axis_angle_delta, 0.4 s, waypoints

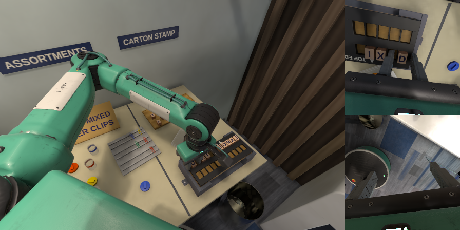R 346 -531 307, 0 0 -100, 0 -100 0, 110. L 380 53 74, -1 0 -100, -79 61 1, 33. Base. Head 22 45. Camera 128 28 555, 65 26 -71, 37 -93 0

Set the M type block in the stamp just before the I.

right position: 0.0 0.0 0.0; rotation: -0.73 -0.66 0.16 0.1
left position: 0.9 0.8 3.2
base: 0.0 0.0 0.0
head: -0.1 0.0
